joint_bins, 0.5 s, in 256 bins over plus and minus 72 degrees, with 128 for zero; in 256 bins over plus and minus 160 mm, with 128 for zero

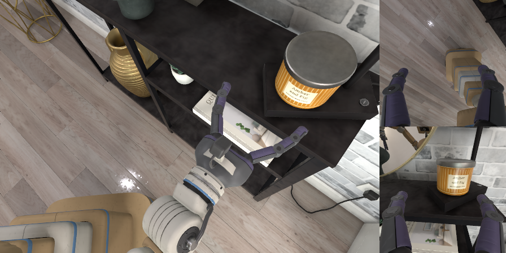R joints -46 17 31 137 26 -25 118, 269 -612 880, 74 -67 -8, -67 -74 0, 126, tips 0 -75 146, 0 74 146. L joints 144 9 -146 68 -75 62 -140, 459 279 1013, -3 0 -100, 0 -100 0, 126, tips 0 75 146, 0 -74 147. Torso joints 370. Camera 95 -514 1253, 39 6 -92, -7 -99 -10

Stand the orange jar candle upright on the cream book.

119 137 138 128 128 123 141 255 128 128 128 128 128 128 128 128 128 128 128 128 128 255 128 128 128 128 128 128 129
